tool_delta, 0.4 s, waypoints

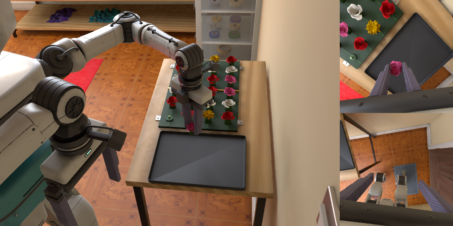R -191 589 422, 0 100 0, -44 0 -90, 128. L 15 788 829, 0 100 -1, 66 -1 -75, 33. Base. Camera 889, -5 66 75, 100 7 0

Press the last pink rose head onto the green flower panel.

R500500500500500500500 L532349510500500500494 B500500500
